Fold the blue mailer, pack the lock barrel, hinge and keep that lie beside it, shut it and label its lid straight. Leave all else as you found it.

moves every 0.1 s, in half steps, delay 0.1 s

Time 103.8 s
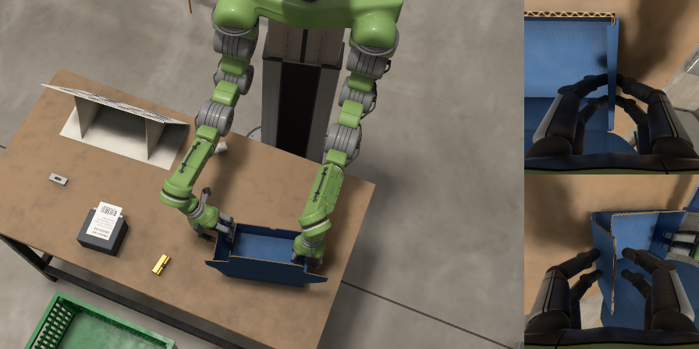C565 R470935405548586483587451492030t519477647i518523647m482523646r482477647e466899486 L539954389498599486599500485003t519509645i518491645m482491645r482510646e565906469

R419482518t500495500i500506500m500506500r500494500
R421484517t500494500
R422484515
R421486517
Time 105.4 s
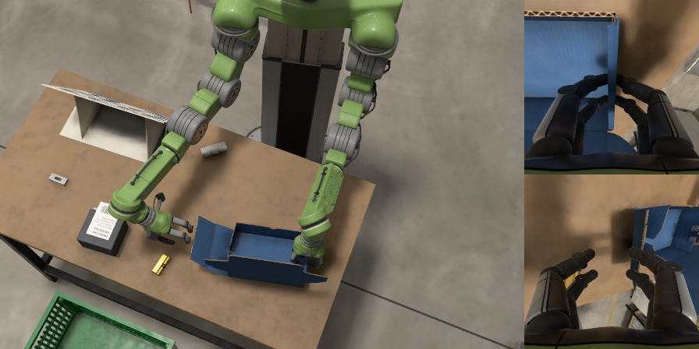C565 R441946404554584492583445488047t519468647i518532647m482531646r482469647e448893475 L539954389498599486599500484003t519510645i518491645m482491645r482510646e565906469

R561530492495502483500t500498500m500503500r500497500e516538503 L501514504
R578514487496502479500t500498500i500502500e524530503
R573504490495500473500m500502500e514518501
R559496490495500466500i500502500r500498500e501506496
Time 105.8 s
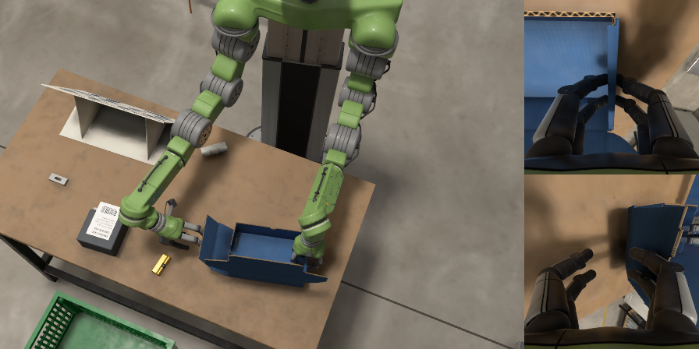C565 R455949402566574490574433489051t519466647i518533647m482534646r482466647e452899476 L539954389498599486599500484003t519509645i518491645m482491645r482510646e565906469

R555492491493500462500e499506496
R563488490493500464500t500499500m500501500e507508497
R578486489495500473500i500502500m500501500e522516502
R586486487497500485500
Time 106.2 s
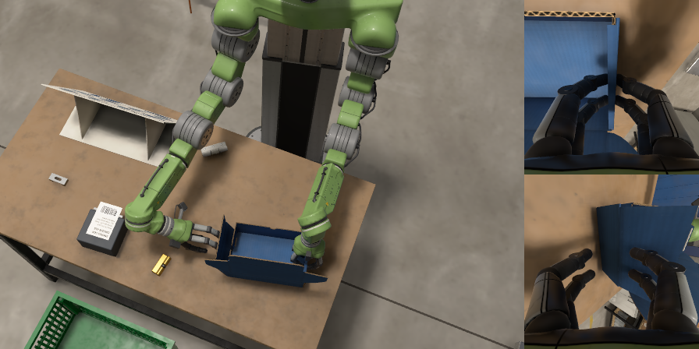C565 R468947400582556488556417492053t519465647i518534647m482534646r482465647e453901475 L539954389498599486599500484003t519510645i518491645m482491645r482510646e565905469

R584490489501500504500
R571496490502502521500
R550502494502504531500
R531508496501506537500t500501500r500501499 Li499533479m499533478r499467479
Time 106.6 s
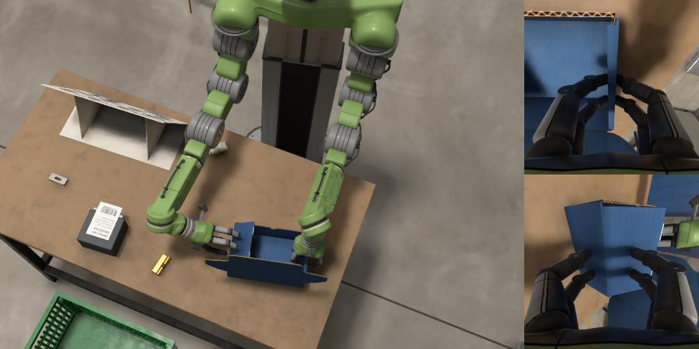C565 R482946398575565487564424490053t519465647i518534646m482535646r482465647e463905478 L539954389498599486599500484003t519509645i518491645m482491645r482510646e565906469

R518512500500506539500r500501500
R515514499500506539500
R513518498502504539500t500505499i500493499m500493499r500507499
R511522498504502540500t500506499i500490499m500491499r500509498
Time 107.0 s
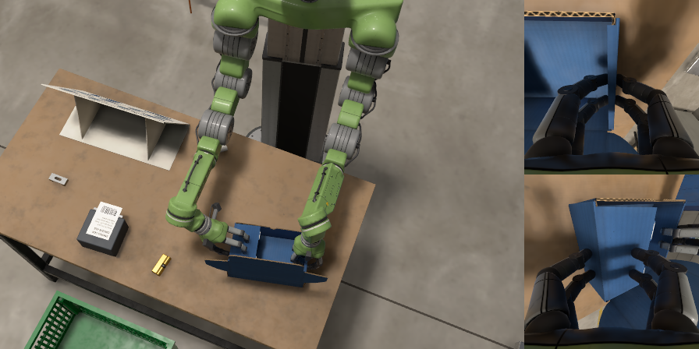C565 R484949398555582485582444488053t519466646i518535646m482534646r482467647e470907481 L539954389498599486599500484003t519510645i518491645m482491645r482510646e565906469

R510524500506500540500t500506499i500490499m500491499r500509498
R510526500508500540500t500505500i500491499
R508528500508500540500i500494499r500504500
R506528499507500538500i500497500m500499500
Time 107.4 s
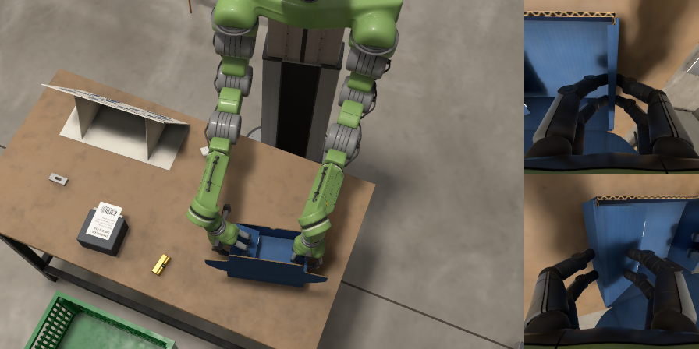C565 R485953398529595488594469485041t519470646i518527645m482526645r482472645e477907480 L539954389498599486599500484003t519509645i518491645m482491645r482510646e565905469

R504530503507500534500
R501534506508498532500
R497534504508498530500m500499500
R494532499507500528500
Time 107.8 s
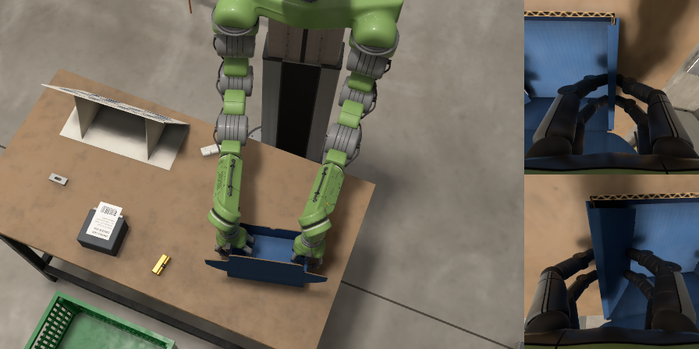C565 R484959398507599493599492486039t519472646i518527646m482526645r482473645e482908479 L539954389498599486599500484003t519509645i518491645m482491645r482510646e565906469

R494520499504502521500t500505499i500493499m500494499r500507499
R496508501502500513500t500505499i500492499
R496502501501500506500t500505499m500494499r500506499
R496500501501500504500t500505499i500493498m500493499r500506499
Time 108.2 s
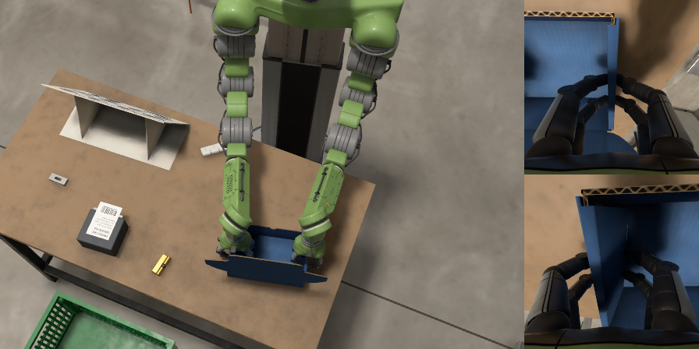C565 R483962398497600495599502485029t519477645i518523645m482522645r482479645e484909478 L539954389498599486599500484003t519509645i518491645m482491645r482510646e565906469

R498500502501500504500t500505500i500492498m500492499r500508499 Li499533479m499533478r499467479
R498498502501500506500t500505499i500490497m500491498r500508498 Li499533479m499533478r499467479
Rt500505499i500489497m500490497r500510498 Li499533479m499533478r499467479
R498500502501500504500t500506499i500488497m500489497r500511497 Li499533479m499533478r499467479
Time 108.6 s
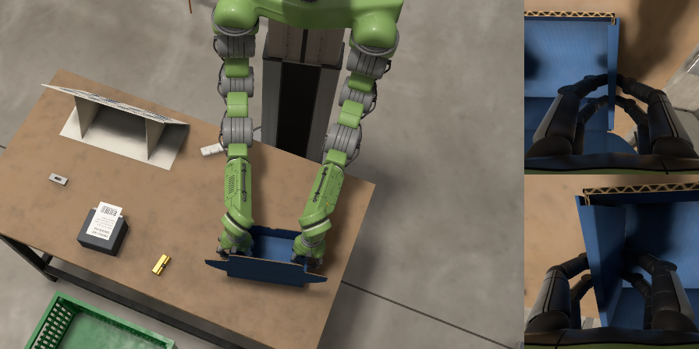C565 R483962398494600495599506485024t519481645i518520645m482520645r482481645e485909478 L539954389498599486599500484003t519509645i518491645m482491645r482510646e565905469

R496500501501500506500t500506498i500488496m500488496r500512496 Li499533479m499533478r499467479
R496500501501500506500t500507498i500486496m500486496r500513496 Li499533479m499533478r499467479
R496500501501500506500t500507497i500485495m500485495r500514495 Li499533479m499533478r499467479
R496500501502500502500t500508497i500483494m500484494r500515494 Li499533479m499533478r499467479
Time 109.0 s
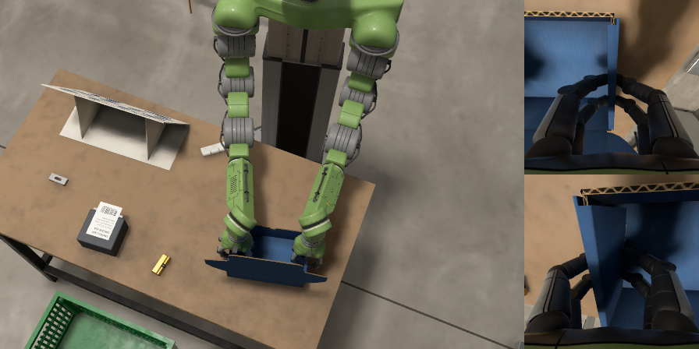C565 R483962398490599496598509485022t519482645i518520645m482520645r482482645e486909477 L539954389497599486599500484003t519509645i518491645m482491645r482510646e565905469

R493500503500500490500t500509497i500482494m500483494r500516494 Li499533479m499533478r499467479
R491500502497500477500t500510496i500482493m500482493r500517493 Li499533479m499533478r499467479
R491500502494498468500i500483494r500517493 Li499533479m499533478r499467479
R494500501494498468500t500508496i500485493m500484493r500516493 Li499533479m499533478r499467479
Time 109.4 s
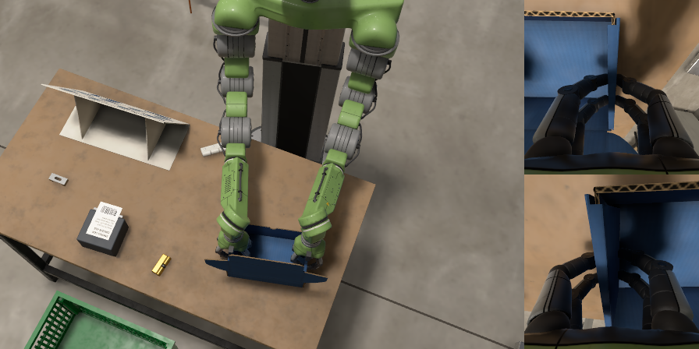C565 R481962398504600494599496485010t519486643i518513643m482513643r482487643e482909479 L539954389498599486599500484003t519510645i518491645m482491645r482510646e565906469

R498498500496498479500t500507497i500487494r500515493 Li499533479m499533478r499467479
Rt500512496i500486495m500485495r500520492 Li499533479m499533479r499467479
Rt500512496i500485494m500484494r500520491 Li499533479m499533479r499467479
Rt500513495i500484493m500483492r500521490 Li499533479m499533479r499467479
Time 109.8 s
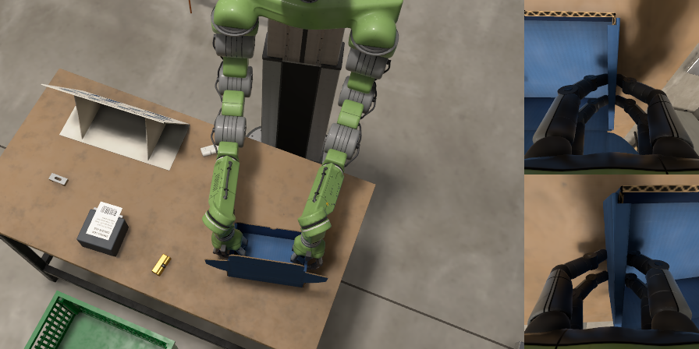C565 R481962398513599493598486486004t519489643i518509643m482509643r482489643e480909479 L539954389498599486599500484003t519510645i518491645m482491645r482510646e565906469

Rt500513494i500482491m500481490r500523489 Li499533479m499533478r499467479
Rt500508497i500489495m500488495r500514494 Li499533479m499533478r499467479
R506498499502500502500t500501499i500498499m500498499r500502499 Li499533479m499533479r499467479
R506498499501500506500t500499500i500501500m500501500r500499500 Li499533479m499533479r499467479
R506498499501500506500t500499500i500502500m500502500r500499500 Li499533479m499533479r499467479
R506498499501500506500t500499500i500502500m500502500r500499500 Li499533479m499533478r499467479
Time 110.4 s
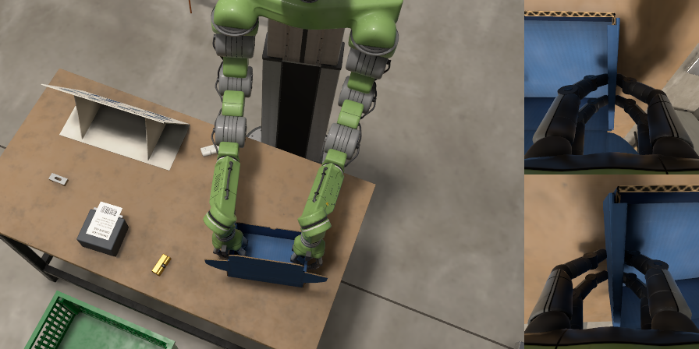C565 R481962398510599493598489486008t519487644i518510644m482511644r482487644e480909479 L539954389498599486599500484003t519509645i518491645m482491645r482510646e565906469

R506498501501500506500t500499500i500502500m500502500r500499500 Li499533479m499533478r499467479
R504484501t500494500i500508501m500508501r500494500 Li499533479m499533479r499467479
R502450500t500491501i500510502m500510502r500491501 Li499533479m499533479r499467479
R500420500500500498500t500490502i500510502m500509502r500491502 Li499533479m499533478r499467479
